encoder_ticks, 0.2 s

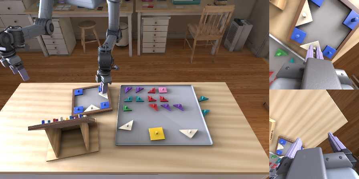R joints 35 -10 -20 74 10 -111 22, 581 -50 209, 0 0 -100, -16 -99 0, 94. L joints -9 -11 20 113 15 -95 -67, 374 326 72, 16 -9 -98, -52 -86 0, 12. Torso joints 643. Camera 952 837 788, -64 -34 -69, -45 89 -1
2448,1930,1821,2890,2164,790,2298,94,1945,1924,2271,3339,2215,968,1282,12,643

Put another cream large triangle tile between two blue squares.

2448,1930,1821,2890,2164,791,2298,94,1947,1914,2281,3318,2211,991,1273,0,643
